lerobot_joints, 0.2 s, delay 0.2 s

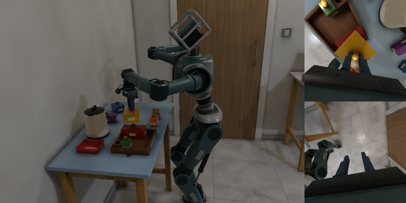R joints 101 37 77 115 79 91 43, 20 -582 190, 0 0 -100, -29 -96 0, 37. L joints 97 49 -89 109 -83 94 -87, 431 198 181, 0 -1 -100, 54 -84 1, 21. Torso joints 402. Base. Camera 287 1563 745, 1 -93 -36, -100 1 -6
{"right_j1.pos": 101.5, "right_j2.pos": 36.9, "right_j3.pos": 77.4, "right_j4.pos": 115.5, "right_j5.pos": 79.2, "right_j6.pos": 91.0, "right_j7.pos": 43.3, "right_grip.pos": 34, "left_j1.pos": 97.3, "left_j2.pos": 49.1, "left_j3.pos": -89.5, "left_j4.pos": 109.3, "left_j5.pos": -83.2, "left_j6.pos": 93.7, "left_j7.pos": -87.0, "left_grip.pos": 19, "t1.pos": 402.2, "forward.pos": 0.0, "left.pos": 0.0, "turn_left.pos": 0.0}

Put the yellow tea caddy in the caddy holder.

{"right_j1.pos": 101.4, "right_j2.pos": 37.0, "right_j3.pos": 77.8, "right_j4.pos": 115.5, "right_j5.pos": 79.4, "right_j6.pos": 90.7, "right_j7.pos": 43.3, "right_grip.pos": 34, "left_j1.pos": 96.0, "left_j2.pos": 57.4, "left_j3.pos": -90.1, "left_j4.pos": 102.1, "left_j5.pos": -85.7, "left_j6.pos": 93.6, "left_j7.pos": -113.7, "left_grip.pos": 0, "t1.pos": 404.2, "forward.pos": -0.1, "left.pos": 0.1, "turn_left.pos": 0.0}
